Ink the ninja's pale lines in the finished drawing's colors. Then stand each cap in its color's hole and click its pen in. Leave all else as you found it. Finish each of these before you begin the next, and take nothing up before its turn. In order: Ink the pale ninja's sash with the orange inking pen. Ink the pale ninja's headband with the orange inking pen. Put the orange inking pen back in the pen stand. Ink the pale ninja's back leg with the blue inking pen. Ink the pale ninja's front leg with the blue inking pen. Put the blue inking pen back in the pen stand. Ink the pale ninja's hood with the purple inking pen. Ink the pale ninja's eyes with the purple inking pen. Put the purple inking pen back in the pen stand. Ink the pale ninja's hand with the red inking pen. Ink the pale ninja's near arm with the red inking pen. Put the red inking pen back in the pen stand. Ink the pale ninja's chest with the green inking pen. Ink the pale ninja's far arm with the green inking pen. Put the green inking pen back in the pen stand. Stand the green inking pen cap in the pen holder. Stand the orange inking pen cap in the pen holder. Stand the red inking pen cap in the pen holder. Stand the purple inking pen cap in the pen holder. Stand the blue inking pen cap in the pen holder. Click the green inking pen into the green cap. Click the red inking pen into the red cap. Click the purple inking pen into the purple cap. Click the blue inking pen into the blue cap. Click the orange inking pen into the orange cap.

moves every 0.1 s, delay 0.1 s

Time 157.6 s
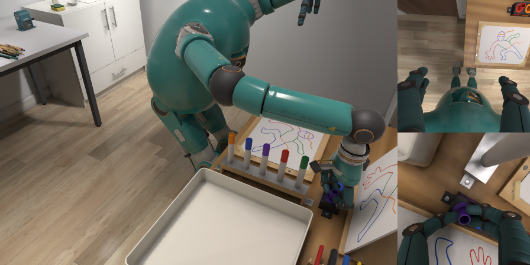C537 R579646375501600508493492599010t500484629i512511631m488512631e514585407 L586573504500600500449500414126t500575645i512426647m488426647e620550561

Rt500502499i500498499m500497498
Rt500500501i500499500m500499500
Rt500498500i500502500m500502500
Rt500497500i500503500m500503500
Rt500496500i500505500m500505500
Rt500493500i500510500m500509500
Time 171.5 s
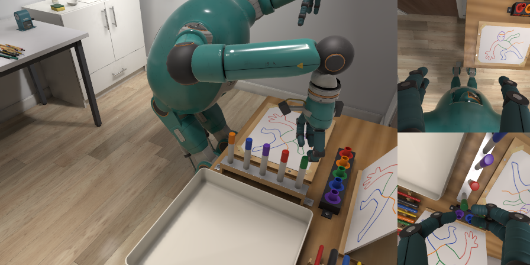C537 R559614382500600500505500600023t500480629i512520631m488519631e490570407 L586573504500600500449500414126t500575645i512426647m488426647e620550561

R500505500
R500510500
R500519500
R500527500
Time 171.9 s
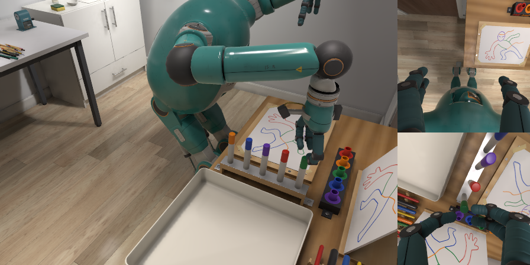C537 R559617382500600500505500600023t500480629i512520631m488519631e489571407 L586573504500600500449500414126t500575645i512426647m488426647e620550561

R500534500
R500537500e498505499
R500535501
R500529501500500500500
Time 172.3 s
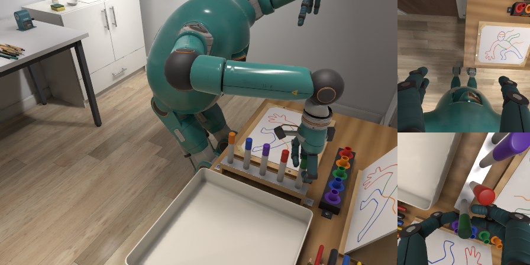C537 R558630382500600500505500600023t500480629i512520631m488519631e488574406 L586573504500600500449500414126t500575645i512426647m488426647e620550561

R499522500
R500514500t500503500i500496500m500496500
R500509500t500504500i500495500m500495500
R500507500i500495500m500495500
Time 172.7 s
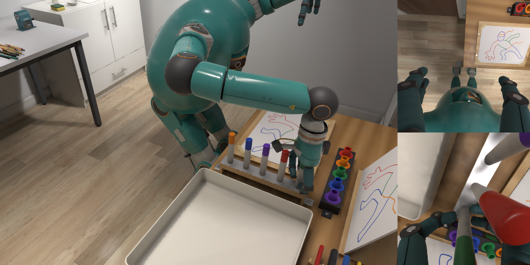C537 R559640382500600500505500600022t500480629i512519631m488519631e488576406 L586573504500600500449500414126t500575645i512426647m488426647e620550561

R500504500t500503500i500495500m500495500
Rt500503500i500495500m500495500
Rt500503500i500495500m500495500
Rt500499500i500495500m500495500
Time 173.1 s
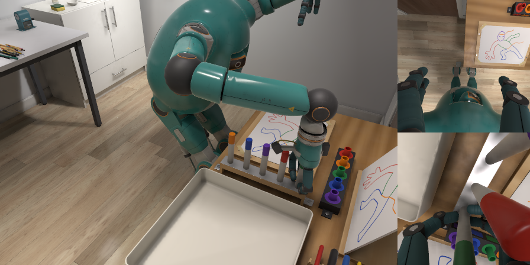C537 R559641382500600500505500600011t500484630i512512631m488512631e488576406 L586573504500600500449500414126t500575645i512426647m488426647e620550561

Ri500495500m500499500
Rt500502499i500499499m500498499
Rt500507497i500497497m500496497
Rt500510495i500495496m500493496
Rt500510494i500493495m500492495
Rt500510495i500492496m500491495
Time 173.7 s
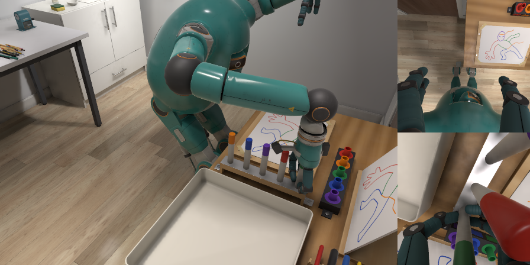C537 R559641382500600500505500600008t500485629i512510631m488511631e488576406 L586573504500600500449500414126t500575645i512426647m488426647e620550561

R500502500
R500498500
R500492500
R500480500t500508496i500493496
R500469500t500506496i500494496m500493496
R501463500500497500500
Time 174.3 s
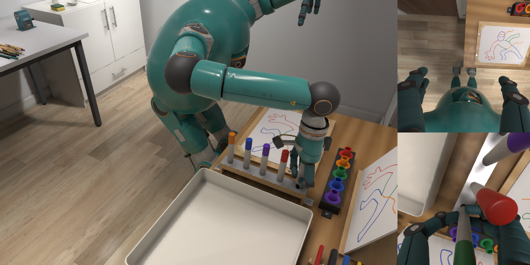C537 R559635382500600500505500600008t500486630i512510631m488511631e488576406 L586573504500600500449500414126t500575645i512426647m488426647e620550561

R505463502500493500500
R517478507500488500500
R529495512500484501500
R536503515500483501500e532503501
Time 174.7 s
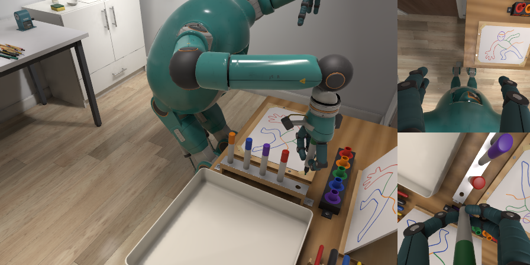C537 R563623384500600500492500600008t500485629i512510631m488511631e491573406 L586573504500600500449500414126t500575645i512426647m488426647e620550561

R538505517500483500500e532501503
R538504517500483499500
R536504516500483500500
R531504513500485500500
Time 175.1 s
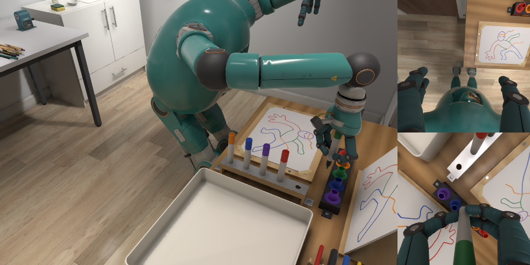C537 R580625391500600500466500594008t500485629i512510631m488511631e506574407 L586573504500600500449500414126t500575645i512426647m488426647e620550561

R526504511500487500500
R519502508500491499500
R512501505499494499500
R506501502
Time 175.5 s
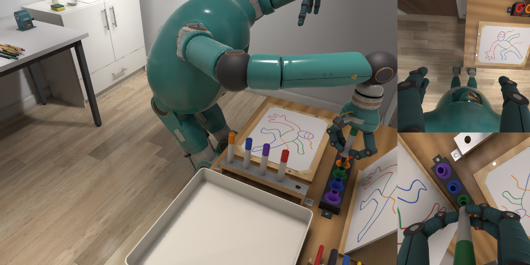C537 R590626395500600500451500587008t500485629i512510631m488511631e517576409 L586573504500600500449500414126t500575645i512426647m488426647e620550561

R503502501500499500500
R501502500
R500502500
hold
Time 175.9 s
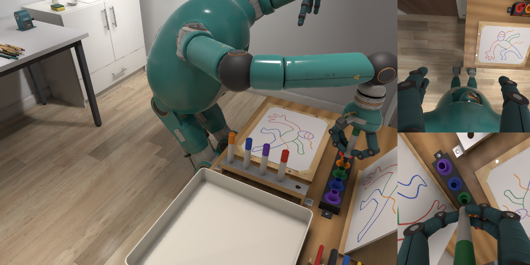C537 R592627396500600499448500586008t500485629i512510631m488511631e519577410 L586573504500600500449500414126t500575645i512426647m488426647e620550561

hold
hold
R500504500
R499510500
R499517501
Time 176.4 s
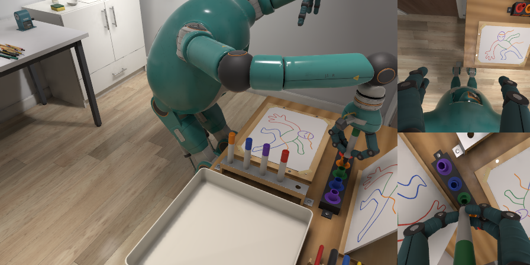C537 R592627396500600499449501586008t500485629i512510631m488511631e519577410 L586573504500600500449500414126t500575645i512426647m488426647e620550561

R499520500
R500519500501500500500
R500517500
R500516500
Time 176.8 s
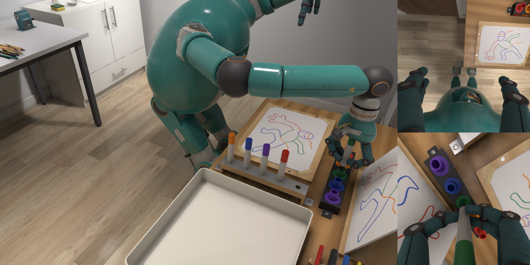C537 R591636396500600500449500586008t500485629i512510631m488511631e518581409 L586573504500600500449500414126t500575645i512426647m488426647e620550561

R500515500e499502500
R500517500t500507497i500493496m500493496
R500520500t500508496
Rt500509495i500492496m500492496
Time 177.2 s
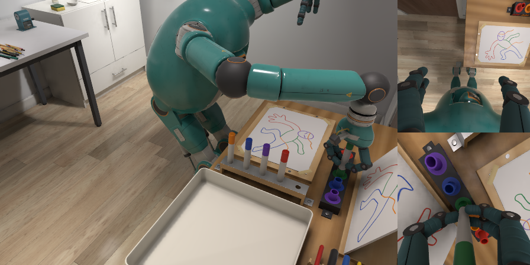C537 R591638396501600500449501586008t500485629i512510630m488510630e518581409 L586573505500600500449500414126t500575645i512426647m488426647e620549561

Rt500510495
R500516499
R500511499
R500503499
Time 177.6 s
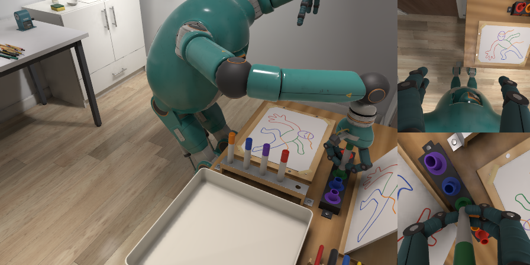C537 R592639396501600500449501586008t500485629i512510630m488510630e518581409 L586573505500600500449500414126t500575645i512426647m488426647e621549561

R500495500
R500491500
R500489500t500508496i500493496
Rt500506496i500494496m500493496
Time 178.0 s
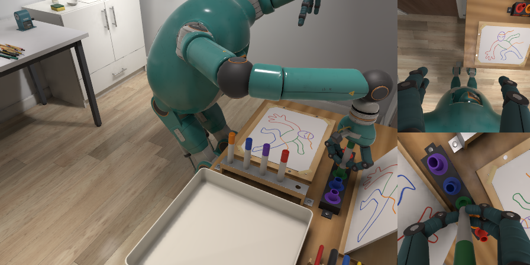C537 R592636396500600500449500586008t500486629i512510631m488511631e518581409 L587573504500600500449500414126t500575645i512426647m488426647e620549561

R500498500
hold
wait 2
R500503500
R500506500t500505497i500495497m500495497
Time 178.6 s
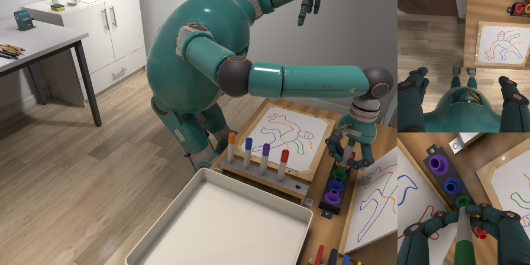C537 R592635396500600500449500586008t500486629i512510631m488511631e518580409 L586573504500600500449500414126t500575645i512426647m488426647e620549561

R500507500t500502499i500498499m500498499
R500506500t500499500i500501500m500501500
R500504500t500498500i500502500m500502500
Rt500497500i500504500m500504500
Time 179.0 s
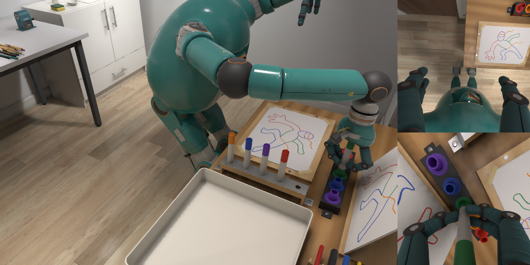C537 R592637396500600500449500586008t500485630i512510631m488511631e518581409 L586573504500600500449500414126t500575645i512426647m488426647e620549561

Rt500496500i500505500m500505500
R500499500t500494500i500508500m500508500
R500495500t500497499m500506499
R500489500
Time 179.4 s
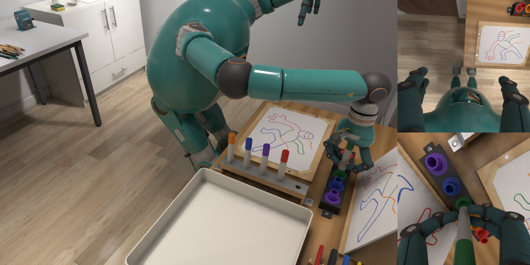C537 R591638396500600500449500586018t500481630i512515631m488516632e518581409 L586573504500600500449500414126t500575645i512426647m488426647e620549561

R500479500
R500470500
R500463500t500500501
R500458500i500500499e504481505 Le499500500
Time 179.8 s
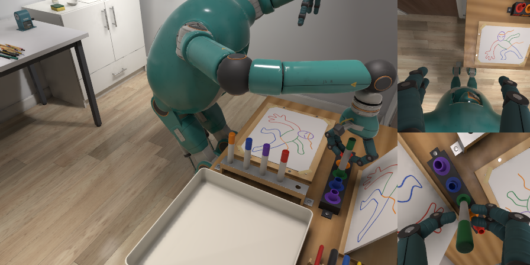C537 R591629396500600500449500586024t500479629i512520631m488520631e518578410 L586573504500600500449500414126t500575645i512426647m488426647e620549561

R500456500500501500500e505480506
R497458499500504500500m500499500e504483505
R483474497500510500500e486489498
R466493493499515501500e467495491
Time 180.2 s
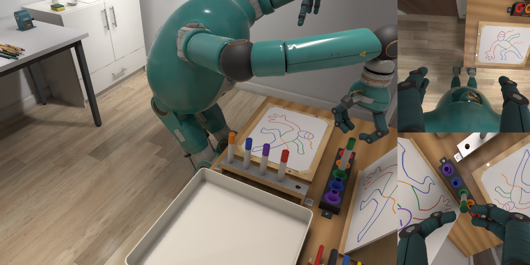C537 R591613396500600500450500587024t500479630i512519630m488520631e520570412 L586573504500600500449500414126t500575645i512426647m488426647e620549561

R455504490500517501500
R452506490500518500500
R451507491500518500500
R453507491500517500500
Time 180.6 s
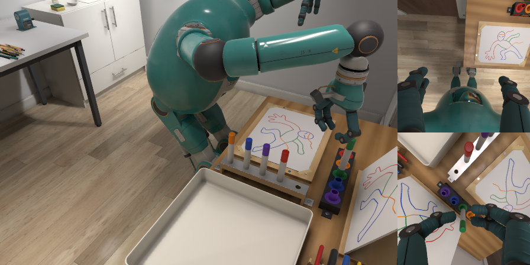C537 R573610392500600499474501597023t500479630i512520630m488519631e502569408 L586573504500600500449500414126t500575645i512426647m488426647e620549561

R458506492501516500500
R464505493501513500500
R474504495500510501500
R483503497500506501500
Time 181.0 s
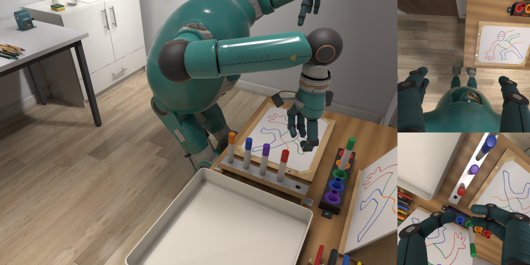C537 R554613389500600500498500600023t500479630i512520630m488519631e483569408 L586573504500600500449500414126t500575645i512426647m488426647e620549561

R490502498500504500500
R494501498
R497500499500501500500
R498500500
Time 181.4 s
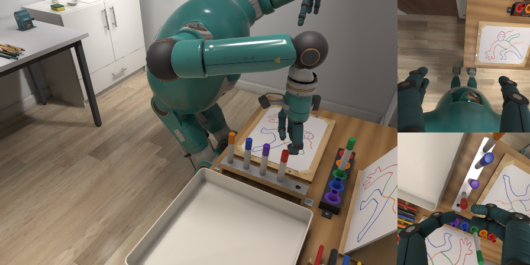C537 R549614388500600499505501600023t500479630i512520630m488519631e478569409 L586573504500600500449500414126t500575645i512426647m488426647e620549561

hold
hold
hold
R500505500
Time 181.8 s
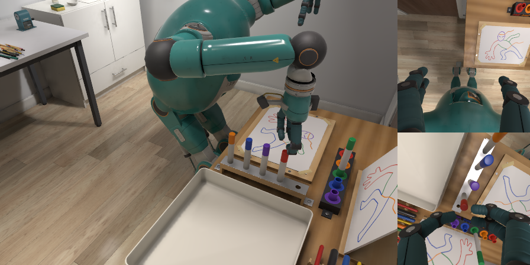C537 R548614388500600499505501600023t500479630i512520630m488519631e478569409 L586573504500600500449500414126t500575645i512426647m488426647e620549561

R500511500
R500519500
R499527500
R499534500
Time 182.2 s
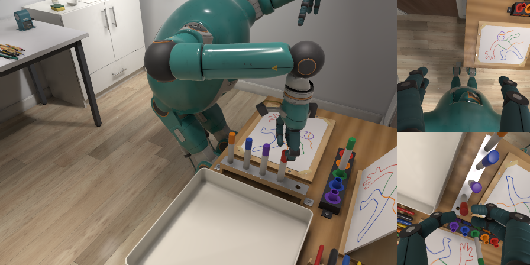C537 R548618388500600499505501600023t500479630i512520630m488519631e477569409 L586573504500600500449500414126t500575645i512426647m488426647e620549561

R500537500
R500535500
R500529500500500500500
R500521500
